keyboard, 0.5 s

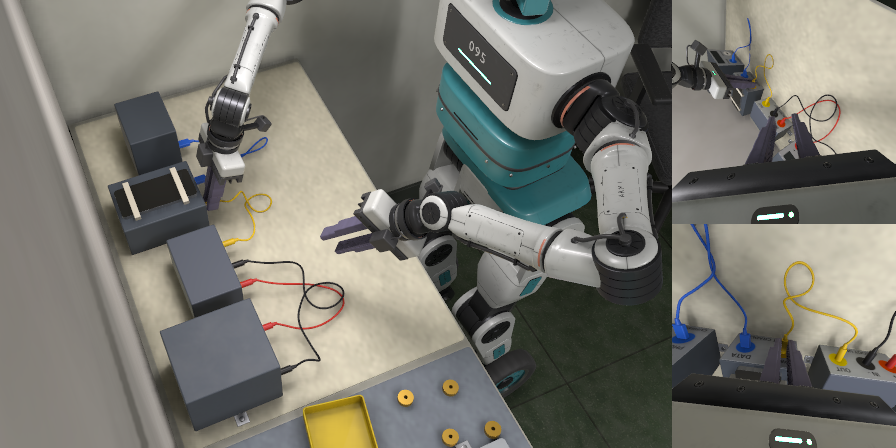R -235 1300 991, -24 97 -11, 42 0 -91, 11. L 21 1175 809, -65 71 26, 66 71 -26, 30. Base. Camera 1354, 2 81 58, 100 -2 0

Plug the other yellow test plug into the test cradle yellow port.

R> f1 z15
